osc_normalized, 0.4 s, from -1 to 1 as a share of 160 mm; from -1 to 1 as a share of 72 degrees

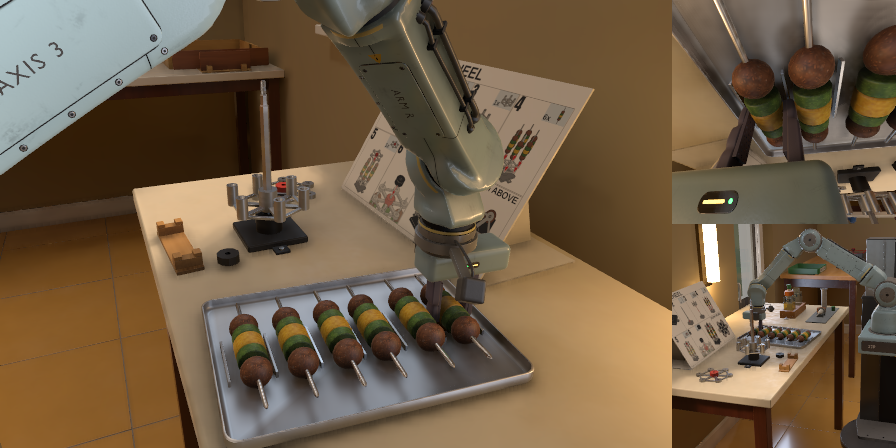R 159 -578 27, 0 0 -100, 9 100 0, 32. Base. Camera -280 -243 390, 83 -37 -42, -41 -91 1

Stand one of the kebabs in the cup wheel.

[0.038, 0.005, 0.173, -0.011, 0.027, 0.007, 0.98, 0.000, 0.000, 0.000]
